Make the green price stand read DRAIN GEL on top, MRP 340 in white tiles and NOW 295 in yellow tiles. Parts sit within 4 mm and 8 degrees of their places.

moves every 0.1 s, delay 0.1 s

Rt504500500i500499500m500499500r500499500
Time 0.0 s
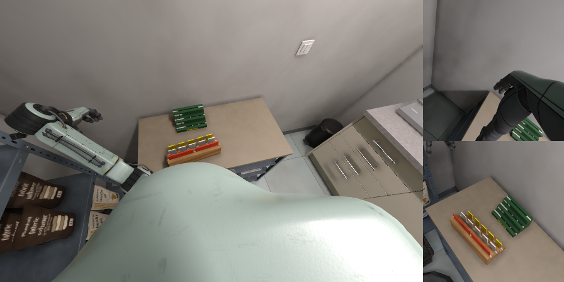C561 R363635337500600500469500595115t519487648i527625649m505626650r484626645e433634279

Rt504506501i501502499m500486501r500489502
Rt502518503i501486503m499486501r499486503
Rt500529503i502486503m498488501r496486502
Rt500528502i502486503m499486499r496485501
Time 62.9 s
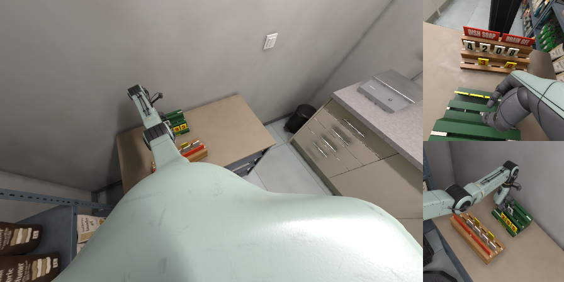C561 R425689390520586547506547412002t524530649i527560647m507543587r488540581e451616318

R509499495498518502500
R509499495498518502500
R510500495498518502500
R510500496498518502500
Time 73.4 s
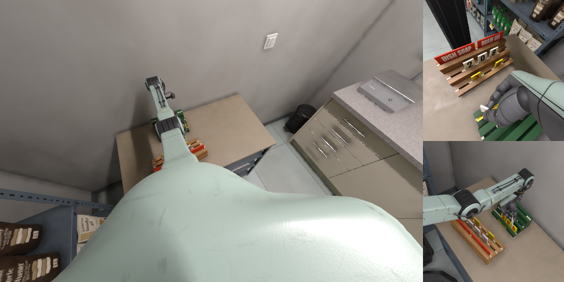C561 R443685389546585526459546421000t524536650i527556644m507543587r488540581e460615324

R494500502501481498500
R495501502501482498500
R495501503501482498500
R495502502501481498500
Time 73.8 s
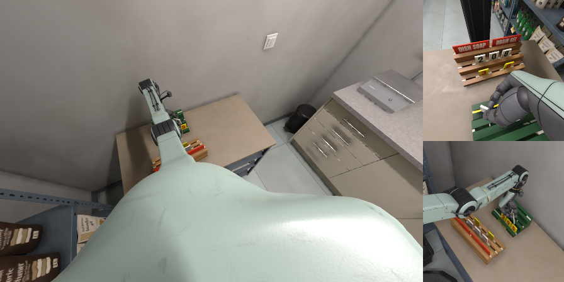C561 R440685391540583539485548414000t524536650i527556644m507543587r488540581e456617321

R496503502501481498500
R496502502500481498500
R496503502500482498500
R496503503501482498500
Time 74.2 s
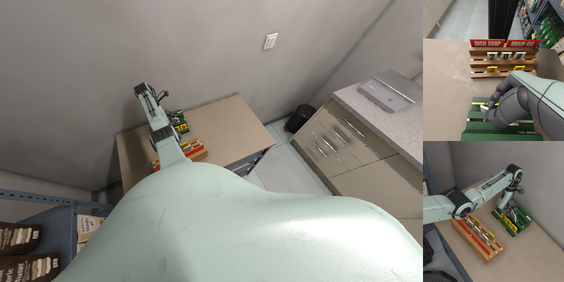C561 R437686393529582550512548413000t524536650i527556644m507543587r488540581e455621317

R497505503501482498500
R497506502501484498500
R498506501500490499500
R499504501500496500500
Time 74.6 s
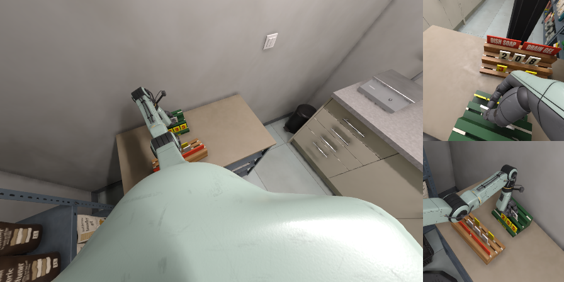C561 R435689394516581557537548421000t524536650i527556644m507543587r488540581e455627312

R500502501
hold
hold
hold
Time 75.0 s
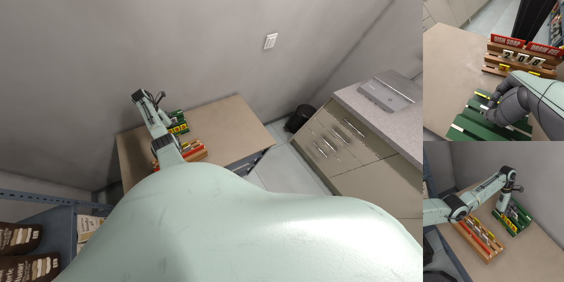C561 R435689394515581557538548421000t524536650i527556644m507543587r488540581e455627312

hold
R497503502
R495505504501501500500
R495506503
R498506501
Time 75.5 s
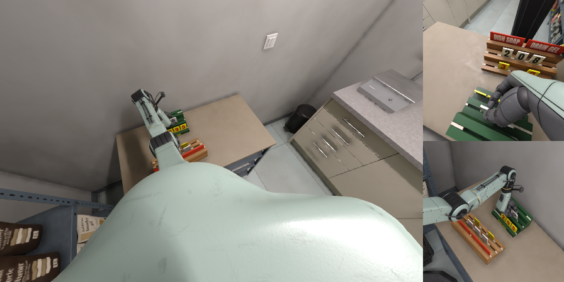C561 R434691396515580557538549421000t524536650i527556644m507543587r488540581e454625313

R500506501500500500500
R500505502
R498505503
R497505504
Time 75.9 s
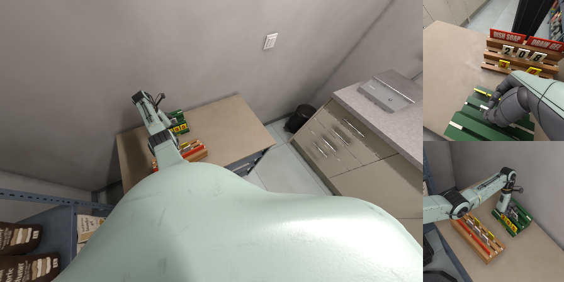C561 R433694396516580557537549421000t524536650i527556644m507543587r488540581e453623314

R498505504
R499505503
R499504503
hold
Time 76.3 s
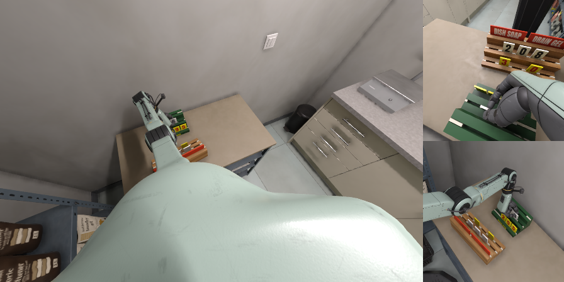C561 R432696398516580557538549421000t524536650i527556644m507543587r488540581e451618317

R500501501
hold
R500500500
hold
Rt502494499i500502501
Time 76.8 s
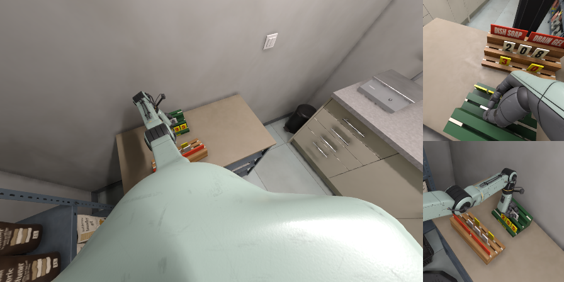C561 R432696398516580557537549421000t524535650i527556644m507543587r488540581e451618317

Rt505496499
Rt507497498
Rt501493499i500502501
Rt497494500
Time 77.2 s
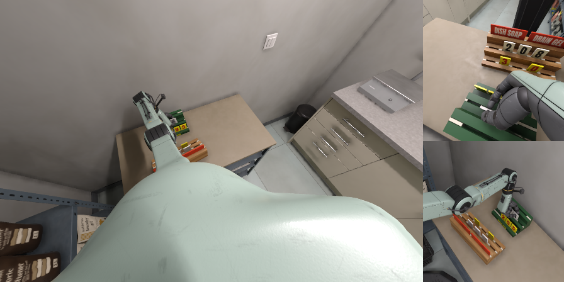C561 R432696398516580557537549421000t528532649i527557645m507543587r488540581e451618317

Rt495498500
Rt497503500i500501501
hold
Rt499503500
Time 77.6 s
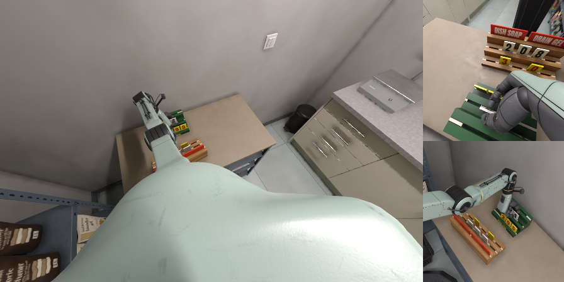C561 R432696398516580557537549421004t525528649i527559646m507543587r488540581e451618317

hold
hold
R500490499500501500500
R500481498500504500500
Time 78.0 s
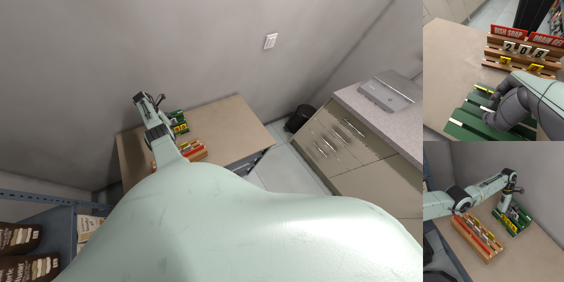C561 R432696398516580557537549421002t524531649i527560647m507543587r488540581e451619317

R500484495500510501500
R501492492499515502500
R501497491499518503500
R501498492499519503500
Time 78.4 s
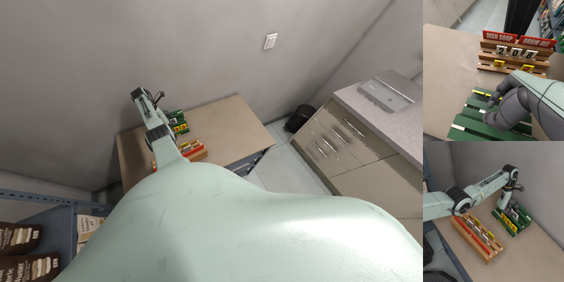C561 R433690396522581555526549417002t524531649i527560647m507543587r488540581e451618317

R501499491498519502500
R501499491498518502500
R501499491498518503500
R502500491498519503500
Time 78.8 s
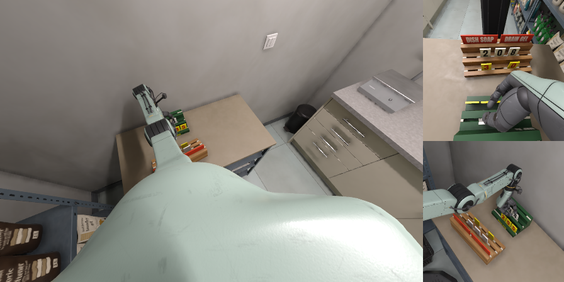C561 R433690392533583545499548412002t524531649i527560647m507543587r488540581e452614320

R502500492498519503500
R502500492498518503500
R502500492498518502500
R503500491498518502500
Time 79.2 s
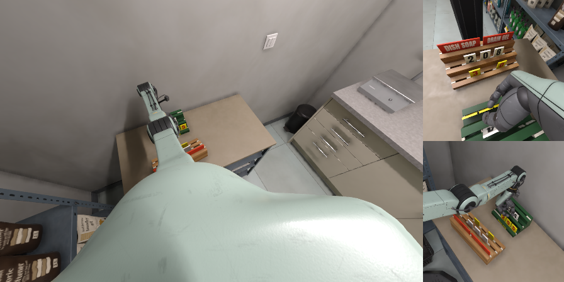C561 R434690387541585532472545415002t524531649i527560647m507543587r488540581e455613322

R502500491498518503500
R502501491498518503500
R503500492498519502500
R504500492497519502500
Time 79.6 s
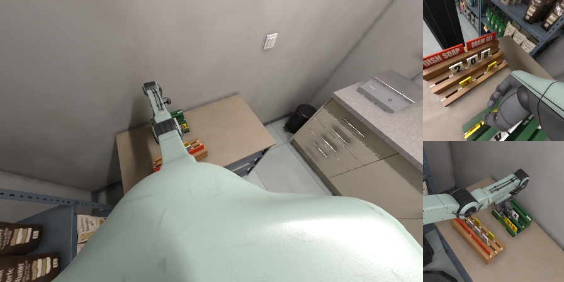C561 R436690382545588516445541427002t524531649i527560647m507543587r488540581e460618322

R503500491497518502500
R503500491498518502500
R504501491498518502500
R504500491498518503500
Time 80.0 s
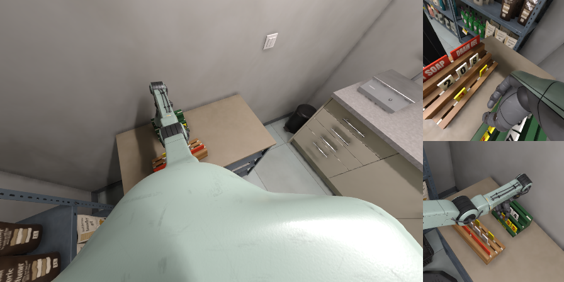C561 R437690377545589500426537444002t524531649i527560647m507543587r488540581e465623320

R504500491497518502500
R504500491497519502500
R504500491498519502500
R504500490498518502500
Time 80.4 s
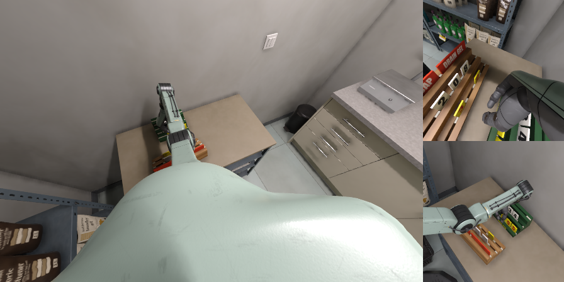C561 R438690374540591486413533463002t524531649i527560647m507543587r488540581e469629317

R504500489497518502500
R505500489497518502500
R505499489497518502500
R506499490497519502500
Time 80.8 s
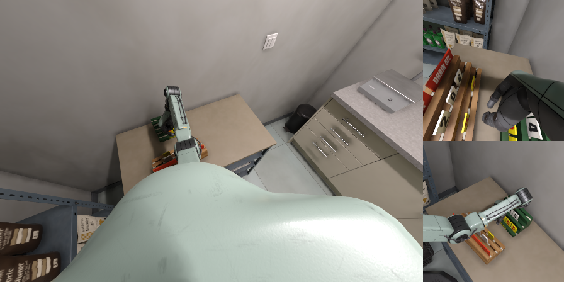C561 R440690368532591473405529488002t524531649i527560647m507543587r488540581e475637311

R505499489497519501500
R505499488497518501500
R506499488497518502500
R506498488497518502500
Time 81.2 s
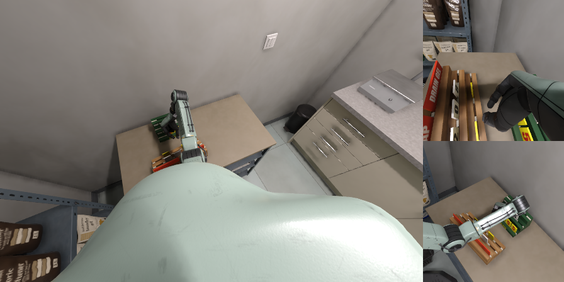C561 R442689362518590460405527517002t524531649i527560647m507543587r488540581e482646301

R506498488497518501500
R506498487497518501500
R506498486497518501500
R506498485498519502500
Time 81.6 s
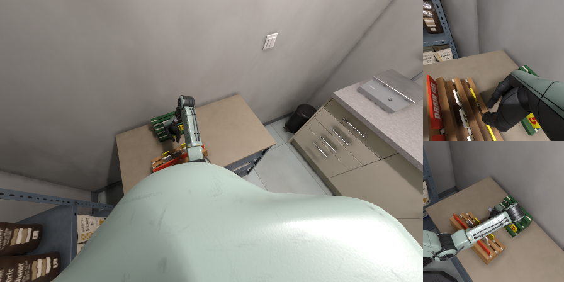C561 R443688357506589454411526539002t524531649i527560647m507543587r488540581e486651294

R506497485498518502500
R507497484497518501500
R507497484497518501500
R507497483497518501500
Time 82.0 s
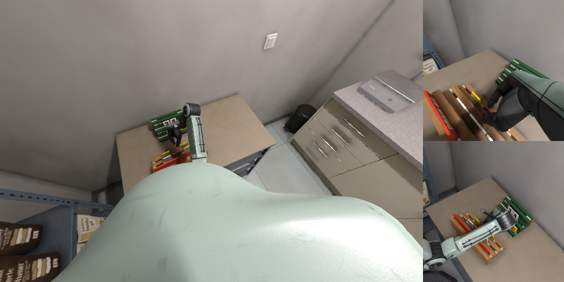C561 R445687351490587452425525561002t524531649i527560647m507543587r488540581e490657282

R507497483497517501500
R506498485498515501500
R504500490498510501500
R502501495
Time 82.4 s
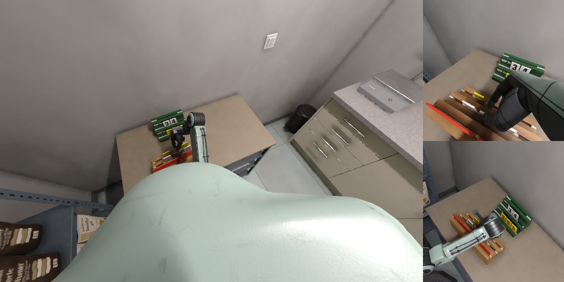C561 R448685343475585454445527579002t524531649i527560647m507543587r488540581e493661267

hold
R500501500500500500500
hold
hold
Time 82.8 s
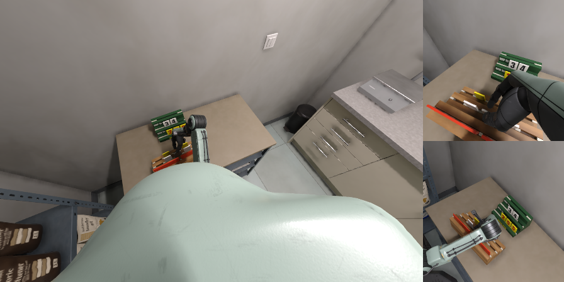C561 R448686342474585454446527580002t524531649i527560647m507543587r488540581e493662267

hold
hold
hold
R500512500
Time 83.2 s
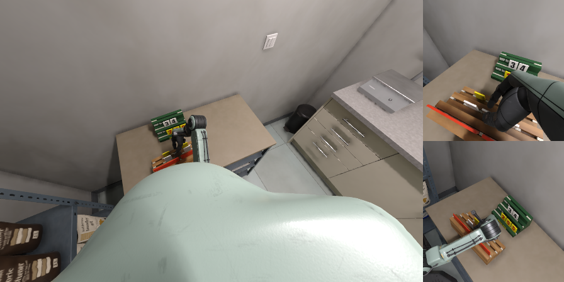C561 R448686342474585454446527580002t524531649i527560647m507543587r488540581e493662267

R500524499
R500525499
R500518500
R500510500
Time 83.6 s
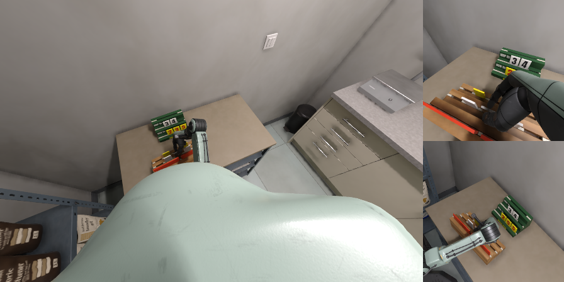C561 R448694342474584453446527579002t524531649i527560647m507543587r488540581e493662264

hold
hold
hold
Rt500506500i500497498
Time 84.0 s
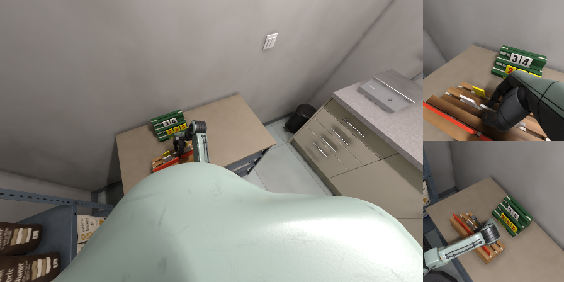C561 R448696342474585453446527580002t524531649i527560647m507543587r488540581e493662264

hold
Rt500505500i500497498
Ri500497498
Rt500504500i500495497
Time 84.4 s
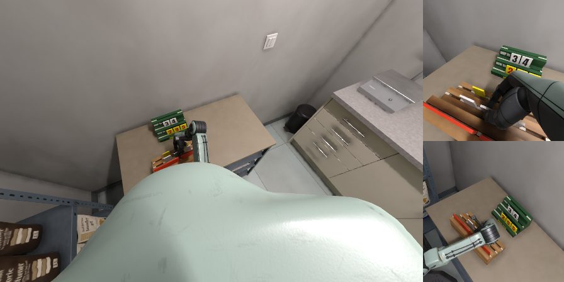C561 R448696342474585454446527580000t524535649i527557645m507543587r488540581e493662263

Rt500505500
hold
Rt501504500
Rt501502500
Rt501501499
hold
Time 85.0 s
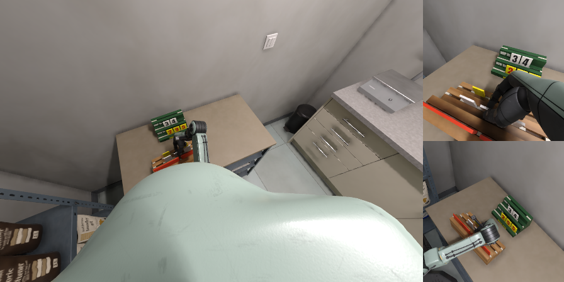C561 R448696342474585454446527580000t524536650i527556644m507543587r488540581e493662263

hold
R500490500
R499480502500499500500
R494482509501493500500
R489489517501486500500
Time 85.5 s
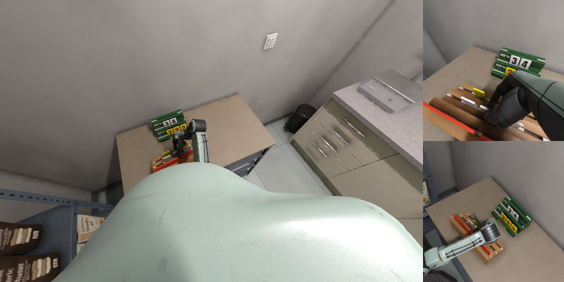C561 R448692342474585454446527580000t524535649i527555643m507543587r488540581e493662265

R487495522501483499500
R488497523501482499500
R489498521502481499500
R491497519503481498500
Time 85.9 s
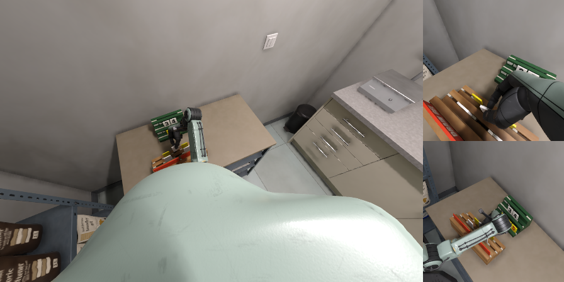C561 R444689350487586450428526565000t524535649i527555643m507543587r488540581e490657280

R493497517503482498500
R493498517503482498500
R494498517502481498500
R495498516502481498500
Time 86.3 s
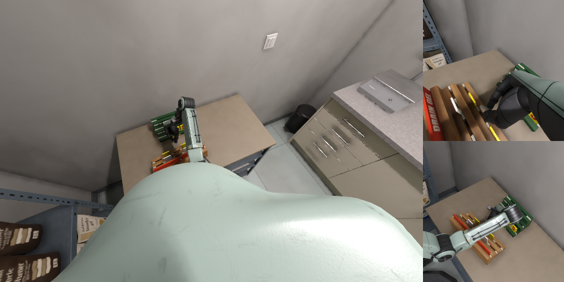C561 R441688359503588452414527543000t524535649i527555643m507543587r488540581e485650295

R496498515503482498500
R497498514503482498500
R497497513503482498500
R497498513503482497500
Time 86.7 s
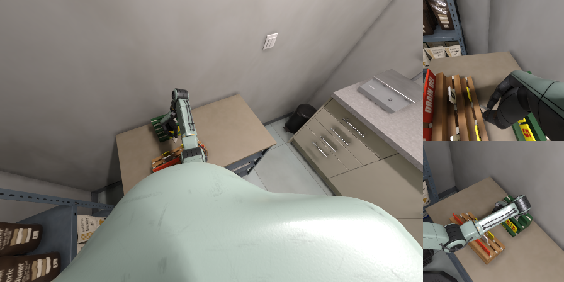C561 R440687366521589459405529514000t524535649i527555643m507543587r488540581e479639309

R498498513503481497500
R499498513503481498500
R499498512503482498500
R500498511502482497500
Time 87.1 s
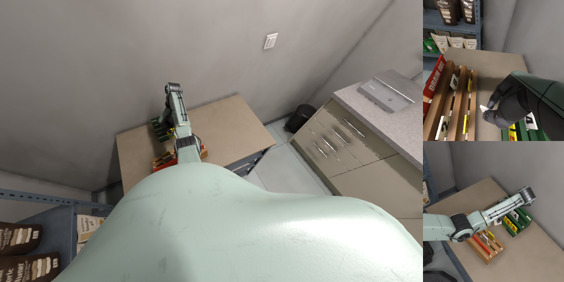C561 R440687372535589471406532488000t524535649i527555643m507543587r488540581e473630317

R501498510502481497500
R500498510503481497500
R501498510503482497500
R501498509502482497500
